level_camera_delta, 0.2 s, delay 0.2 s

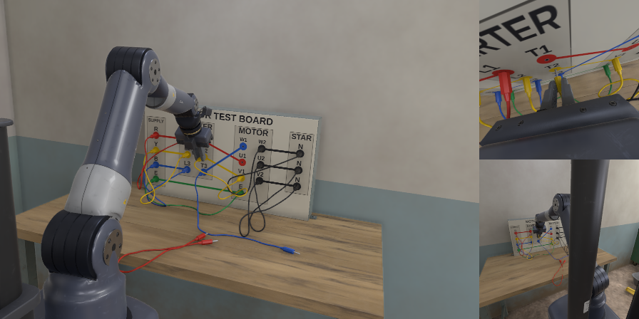R -117 324 1271, 18 83 52, 94 0 -33, 11. Base. Camera 503, 1 25 97, 100 -5 0

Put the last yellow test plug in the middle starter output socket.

R503500508501500500489 B500500500
